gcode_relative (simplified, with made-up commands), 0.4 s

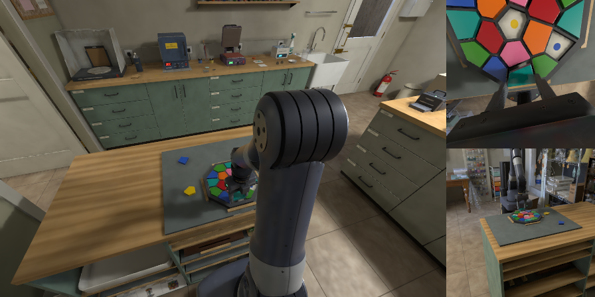R 384 -50 915, 0 0 -100, 12 -99 0, 58. Base. Camera 21 129 1532, 72 -22 -66, -29 -96 0

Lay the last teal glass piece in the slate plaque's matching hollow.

G91 G1 X0.0 Y0.6 Z-3.2 A0.0 B0.0 C0.0 S54.9
